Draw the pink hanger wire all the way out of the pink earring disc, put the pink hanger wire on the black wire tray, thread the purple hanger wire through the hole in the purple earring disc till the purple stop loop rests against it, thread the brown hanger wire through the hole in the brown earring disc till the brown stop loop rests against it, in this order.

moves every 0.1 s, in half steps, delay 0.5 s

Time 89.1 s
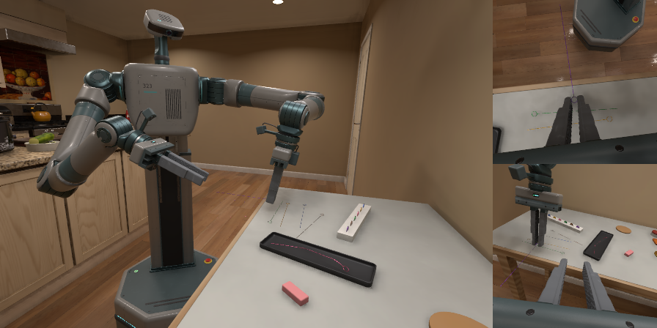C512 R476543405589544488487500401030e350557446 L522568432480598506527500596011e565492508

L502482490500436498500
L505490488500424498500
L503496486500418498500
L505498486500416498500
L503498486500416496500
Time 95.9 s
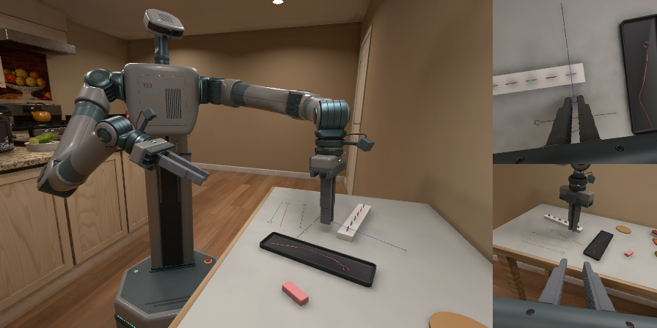C512 R476543405589544488486500401030e350557446 L557568398504600498442500419011e550493485

hold
hold
L496496502
hold
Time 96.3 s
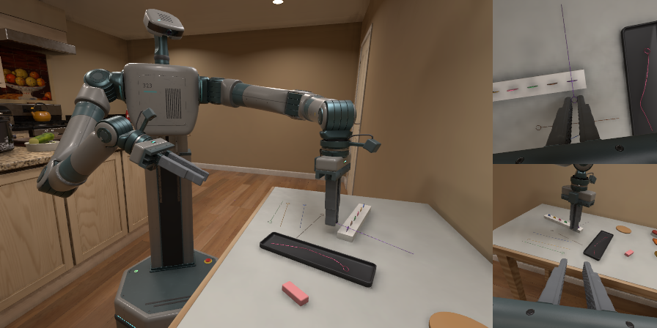C512 R476543405589544488486500401030e350557446 L558568397504600497442501418011e550493484

hold
L502498498
L506500494
L510500490
L513500489500500502500
L515498489
L516498491
L514498491
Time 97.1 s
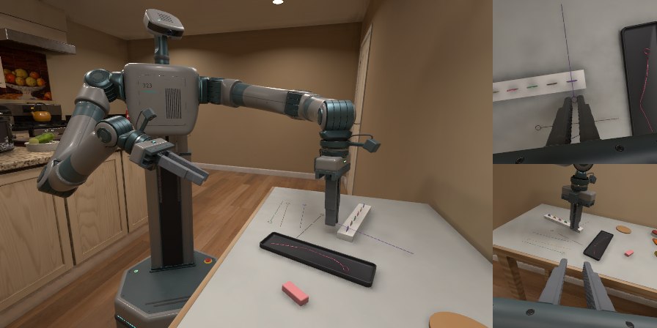C512 R476543405589544488486500401030e350557446 L558568397505600498442501418011e550493484

L510500490
L506498494
L502498498
hold
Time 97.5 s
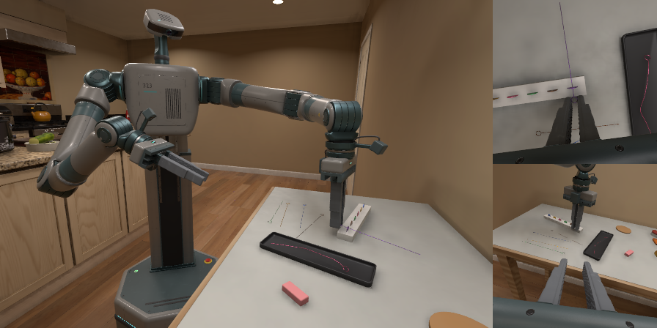C512 R476543405589544488486500401030e350557446 L561569395504600498442500418011e548493481

hold
hold
L498496502500500500508
hold
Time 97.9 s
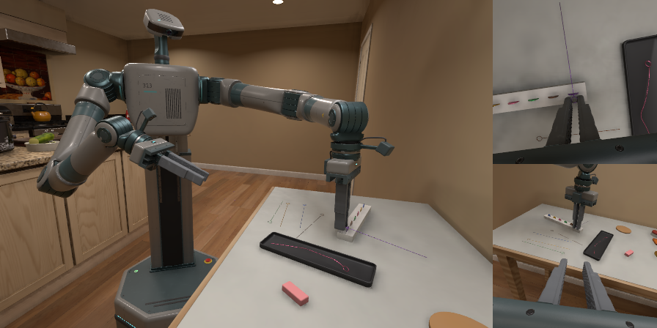C512 R476543405589544488486500401030e350557446 L563569394504600498442500418011e546493479

hold
hold
hold
hold
L496494504
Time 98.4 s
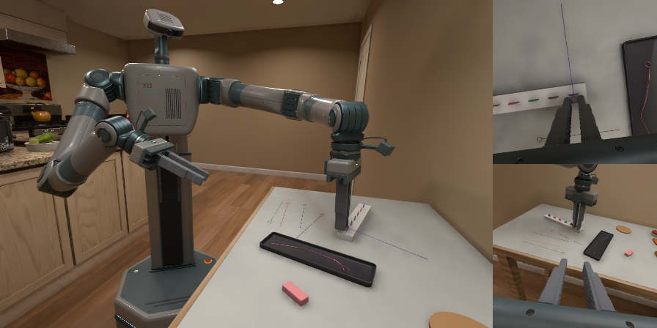C512 R476543405589544488486500401030e350557446 L563569393503600498442500418019e546493479

L494484504
L492470508500502500500
L491460514500510498500
L491460524502522496500
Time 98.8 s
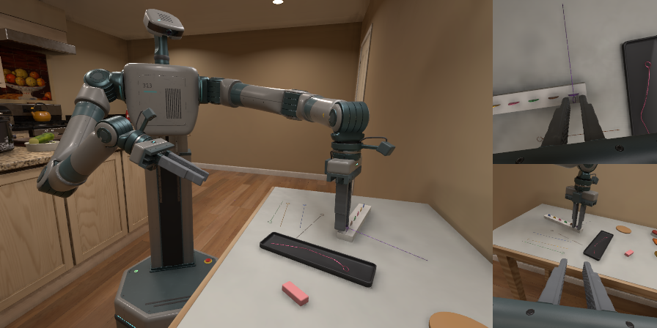C512 R476543405589544488486500401030e350557446 L563569393503600498442500418019e546493479

L492470536502542490500
L492482546505558488500
L493492554507570484500e536488546
L493496558507576484500e538488550
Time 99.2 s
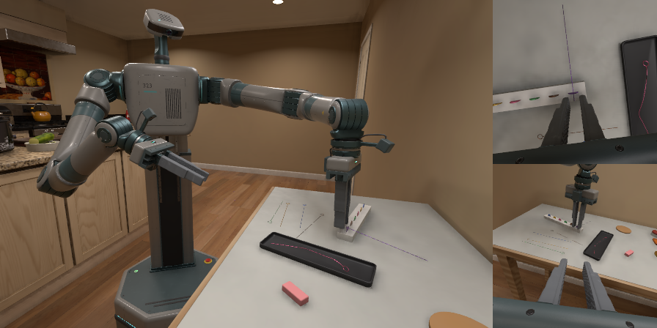C512 R476543405589544488487500401030e350557446 L562566394504600498441500419019e547491480

L491498558505578484500
L491496558503578484500
L493496560503578484500
L493498560501578482500
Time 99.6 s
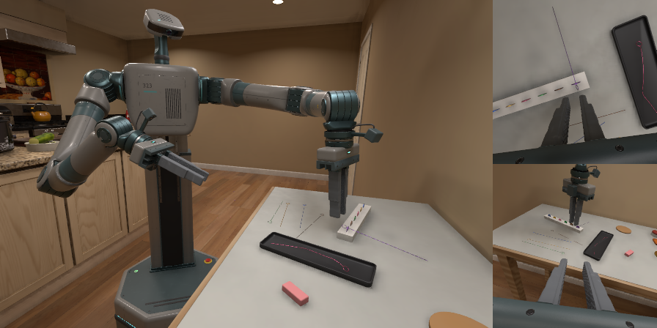C512 R476543405589544488487500401030e350557446 L561563400509600498422506438019e553489487

L493498560499578482500
L491498558497578484500
L491498560495578484500
L491498558495576486500
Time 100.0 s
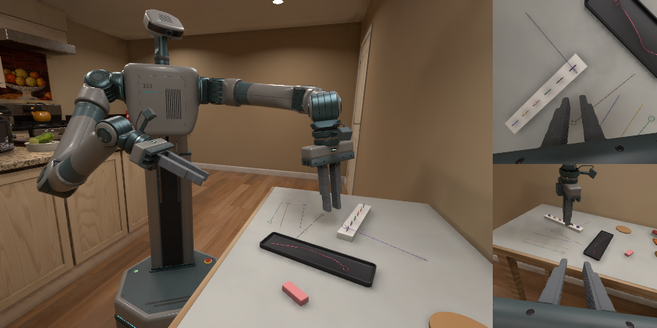C512 R476543405589544488487500401030e350557446 L560562410518598493403516482019e560487497

L491498554495570486500
L494498546495560488500
L494502534496544492500
L495506522498530494500
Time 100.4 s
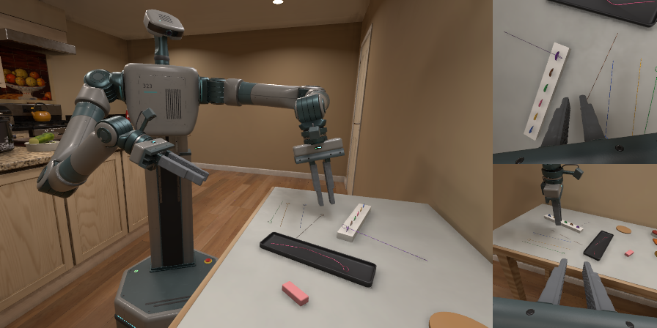C512 R476543405589544488487500401030e350557446 L560563418522596484405525518019e566487511

L495506512
hold
hold
hold
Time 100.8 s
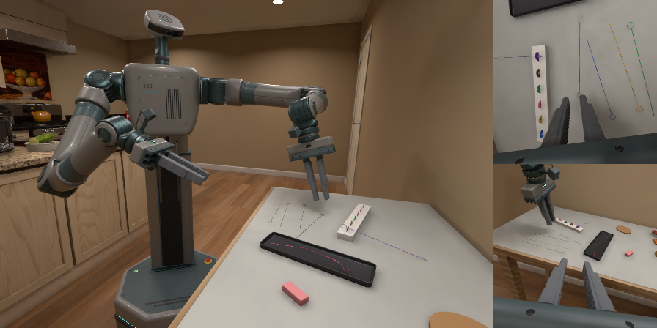C512 R476543405589544488487500401030e350557446 L559563426522594473419533548019e571486523

L498500502504500504500
L500502500508500506500e495496480
L502506496515500513500
L504510494521500515500
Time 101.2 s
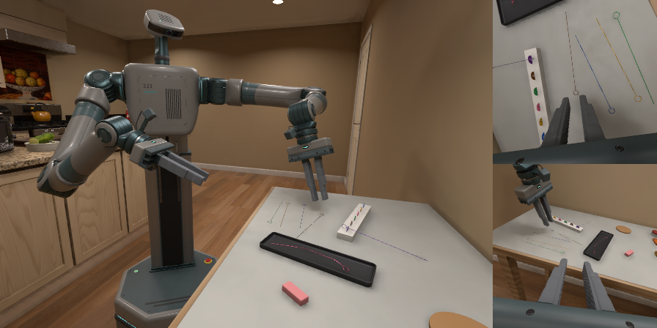C512 R476543405589544488486500401030e350557446 L559564427521594472423534554019e571486526

L504514494527500519500
L502514494529500521500
L502516494531500523500
L502518494529498521500
L500528496521500515500
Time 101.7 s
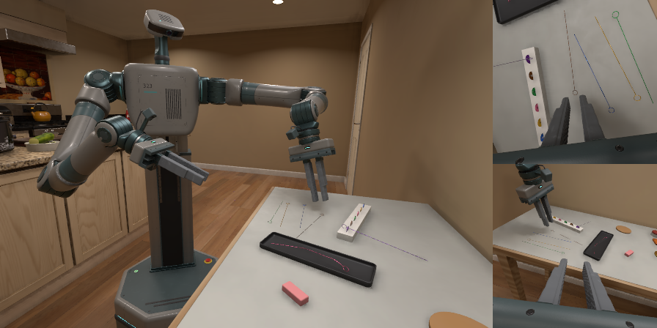C512 R476543405589544488486499401030e350557446 L559565427517596477422528556019e570486522

L498534498512500509500
L498532500
L498522502
L498512502500500500500
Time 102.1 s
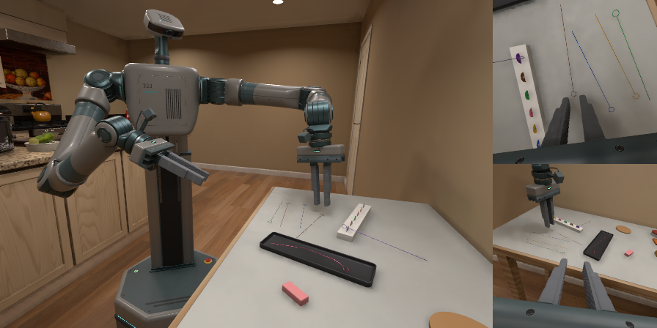C512 R476543405589544488486500401030e350557446 L560568425505600492419509558019e567487513

hold
hold
hold
L498500502500500500497
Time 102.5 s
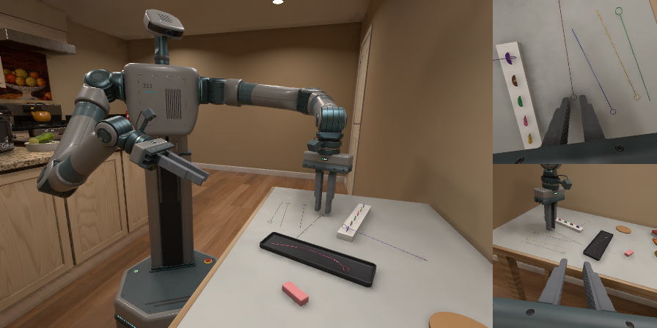C512 R476543405589544488486500401030e350557446 L561573425500600500419500559019e565489509

hold
L498500502500500500497
hold
L498500502500500500497
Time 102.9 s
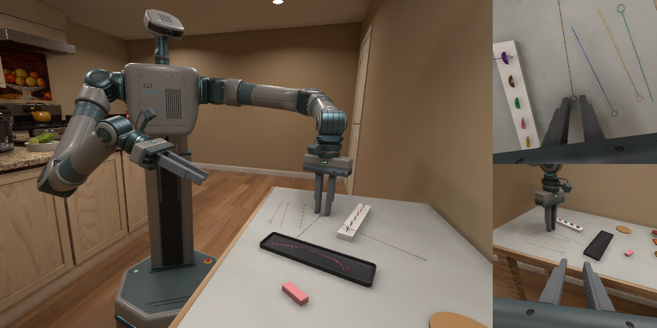C512 R476543405589544488486500401030e350557446 L561574425500600500419500559019e565490509

hold
hold
hold
L496498502
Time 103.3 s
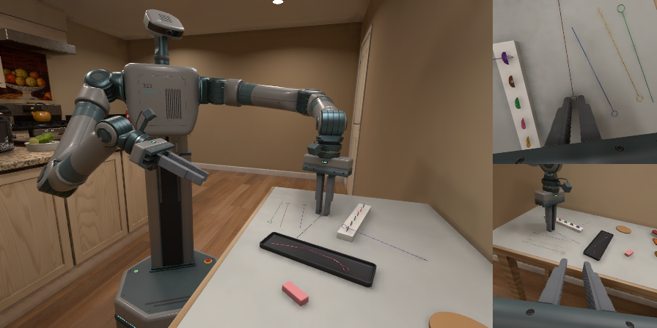C512 R476543405589544488486500401030e350557446 L561574425500600500419500559013e565490509

L496496502
L496494502
L498492502
L498488502
L498484502500500500497
L498482502
L498480500500500500497
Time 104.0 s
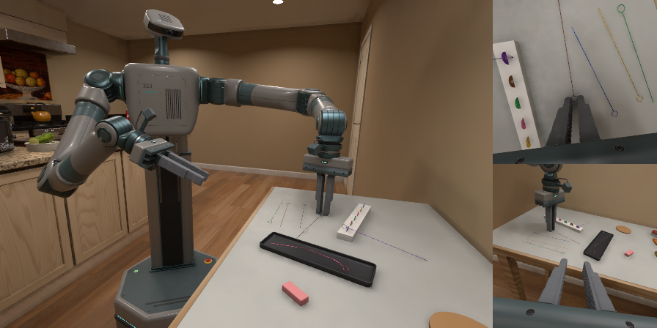C512 R476543405589544488486500401030e350557446 L561574425500600500419500559011e565490509

hold
hold
hold
L498498502500500500517
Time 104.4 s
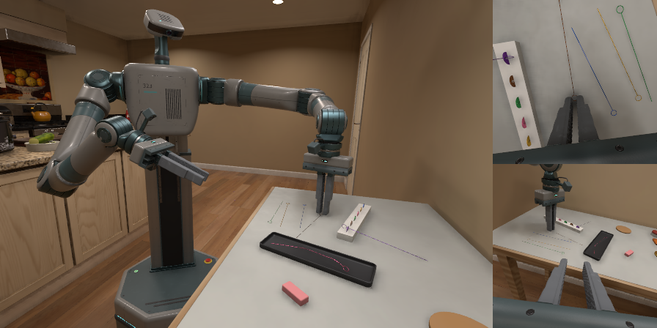C512 R476543405589544488486500401030e350557446 L561572425500600500419500559005e565489509

hold
hold
hold
hold
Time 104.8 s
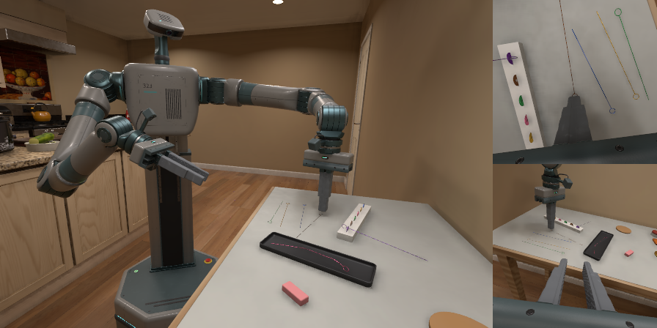C512 R476543405589544488486500401030e350557446 L561571425500600500419500559000e565488509

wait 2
L496502502
L496508502500500498500
L496512504
L496514504
L496512502
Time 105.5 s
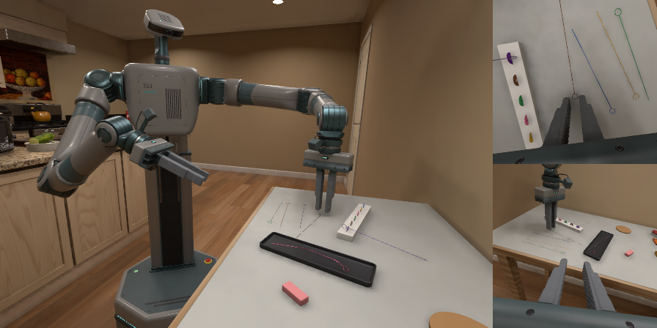C512 R476543405589544488486500401030e350557446 L561571425499600500419500559017e565488509

L498508502
hold
L498500502
hold
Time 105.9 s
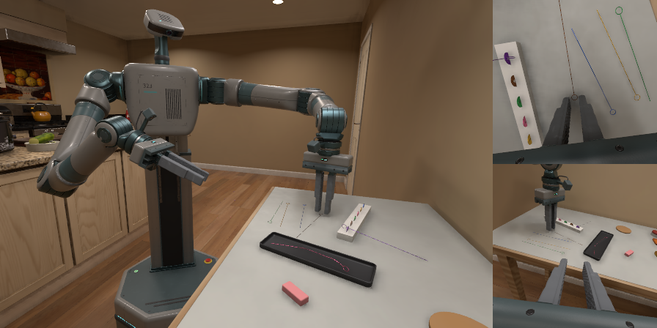C512 R476543405589544488486500401030e350557446 L560573425500600500419500559017e565489509

hold
L498500502500500498500
hold
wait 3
L498500502500500498497
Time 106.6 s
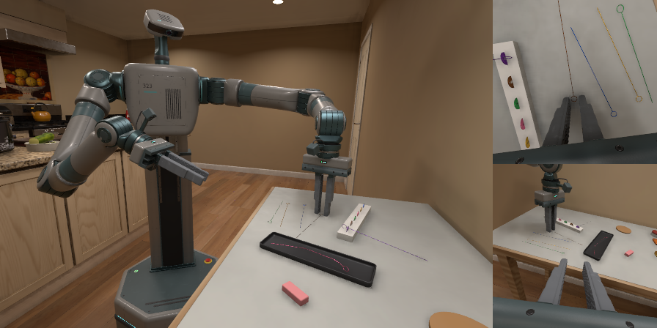C512 R476543405589544488486500401030e350557446 L560574425500600500419500559017e565490509

hold
hold
L500500500500498500497
hold
L500500500498500500497
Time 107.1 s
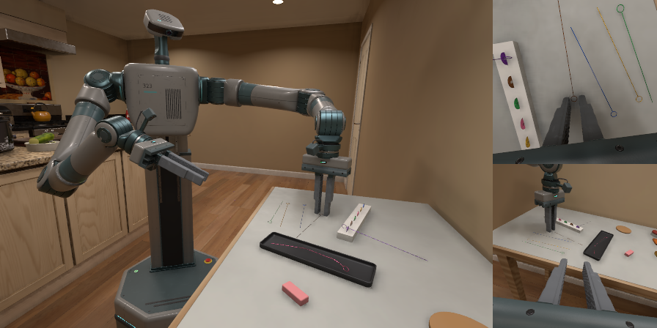C512 R476543405589544488486500401030e350557446 L560574425501600500419500559014e565490509

hold
L498500502500500498497
hold
hold
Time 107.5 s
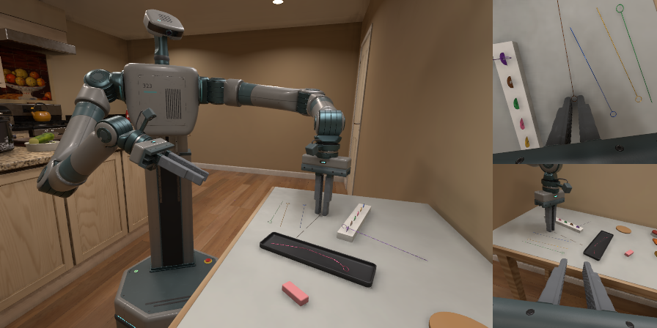C512 R476543405589544488486500401030e350557446 L560574425501600500419500558011e565490508

hold
hold
L498488502
L498472502500498500500
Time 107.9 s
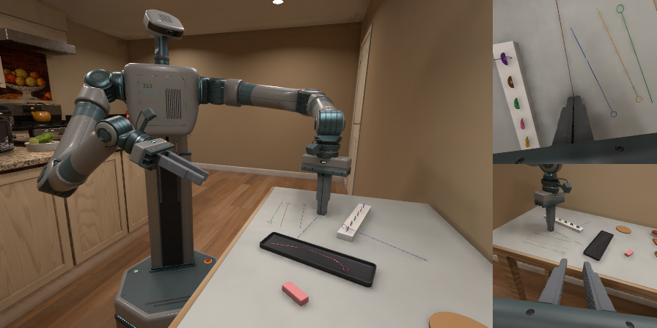C512 R476543405589544488486500401030e350557446 L560574425501600500419501559001e565490509

L494446502500492500500
L488426501498482500500
L476436503500464500500
L464458502500444500500
L456480504502430500500
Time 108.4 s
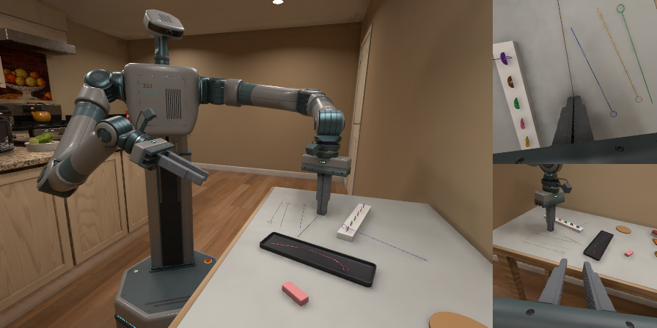C512 R476543405589544488486500401030e350557446 L560573425501600500419501558001e565489509

L452492504502424500500
L452496504502422500500
L452498506502422500500
L452498506500422500500e495500488
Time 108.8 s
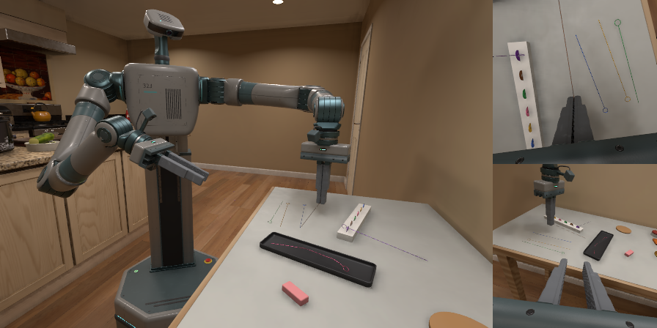C512 R476543405589544488487500401030e350557446 L558564425501600500410501544001e566486509

L452498506500422500500e495498488
L452496504500422502500
L450496504500422502500
L450498504500422502500
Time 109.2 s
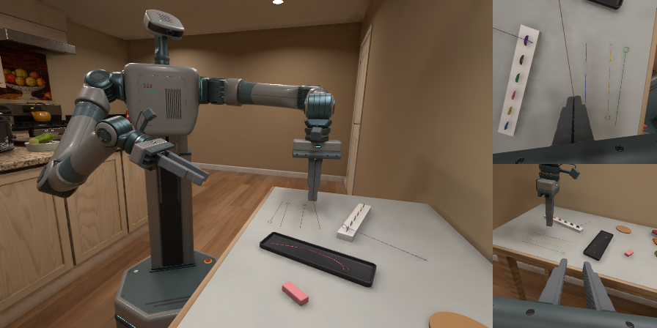C512 R476543405589544488486500401030e350557446 L550563425501600501400501504001e565486508

L452498506502422500500
L456498506502428500500
L460498504502438500500
L470502503500454500500
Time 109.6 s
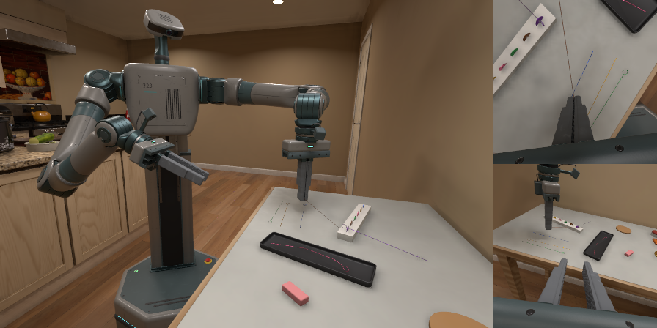C512 R476543405589544488487500401030e350557446 L543563426500600501408500462001e565486507

L478506501500468500500
L488506501
hold
hold
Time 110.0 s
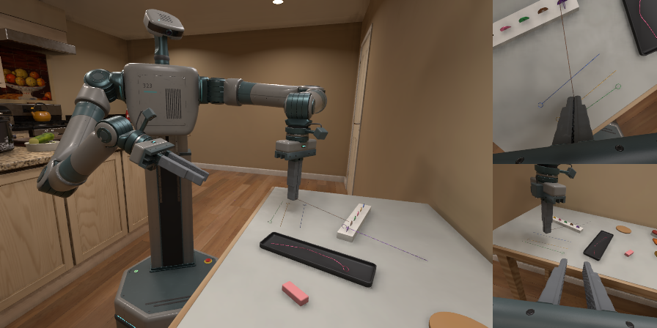C512 R476543405589544488486500401030e350557446 L536563426499600502430501429001e564487506

hold
L498498502
hold
L498500502
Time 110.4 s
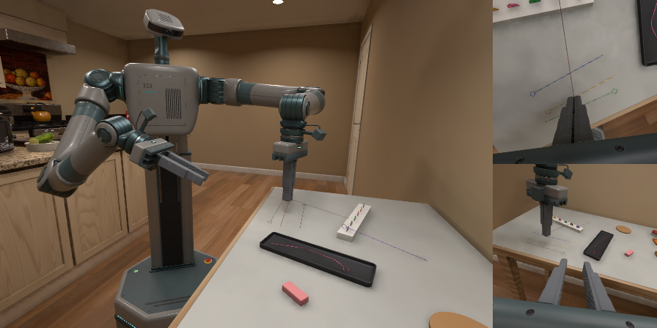C512 R476543405589544488486500401030e350557446 L534564426498600502440501420001e564488505

L502506502
L506512504
L506512502500498500500
L504506502
L502502500
L500498500
L500498500
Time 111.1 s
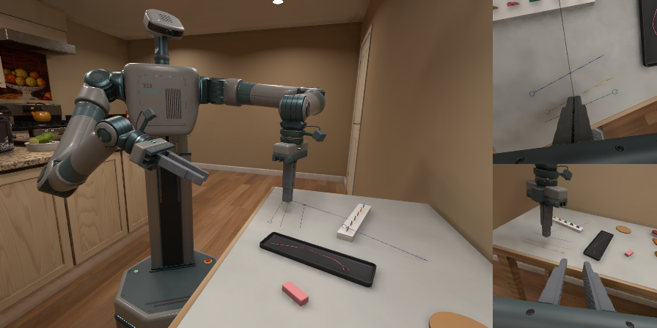C512 R476543405589544488486500401030e350557446 L534565426498600502440500420001e564488505

L500498498
L502498498
L504498496
L504498496
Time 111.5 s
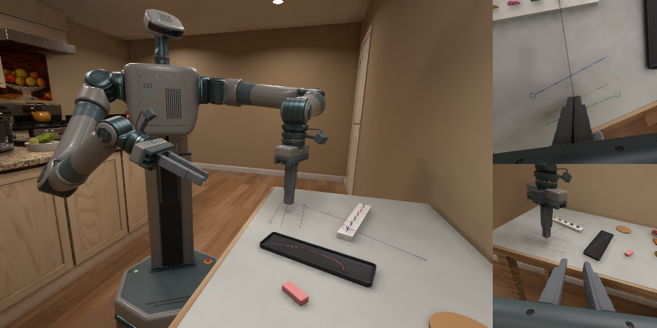C512 R476543405589544488486500401030e350557446 L535567426498600502441500419001e564489505

L504498496
hold
hold
hold
L498496502
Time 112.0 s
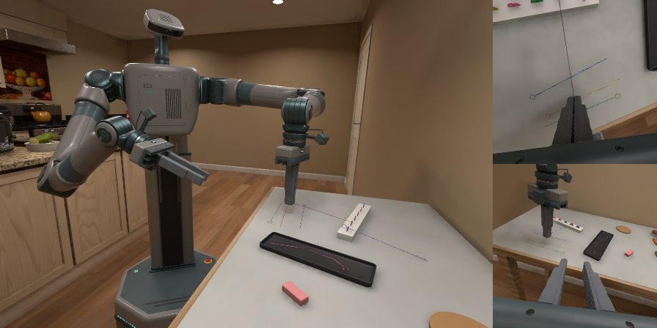C512 R476543405589544488486500401030e350557446 L536567426498600502441500419001e564489505

hold
hold
L496496504
L492496508
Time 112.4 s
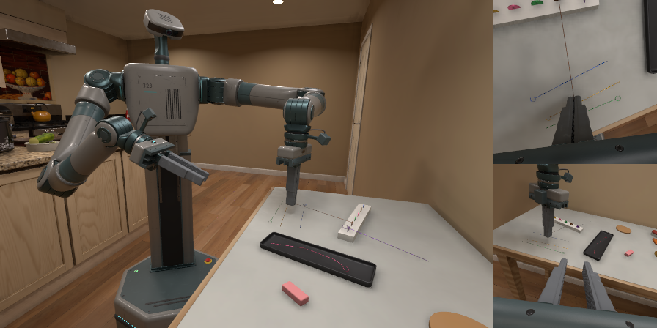C512 R476543405589544488486500401030e350557446 L536567425498600502441500419001e563489505

L490496510
L490496510
L492498506
L494498504
